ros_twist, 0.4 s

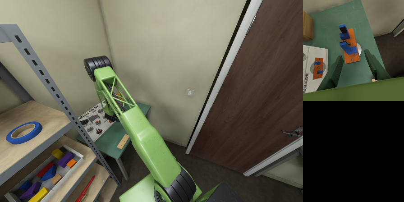R 830 -24 155, 36 -52 -77, -82 -57 1, 60. Base. Camera 13 148 1002, 66 -43 -61, -54 -84 0

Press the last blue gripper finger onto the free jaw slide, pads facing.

twist: {linear: {x: -0.090, y: 0.015, z: 0.150}, angular: {x: 0.00, y: -0.01, z: -0.01}}
gripper: {position: 0.082}
cmd_vel: {linear: {x: 0.000, y: 0.000}, angular: {z: 0.000}}
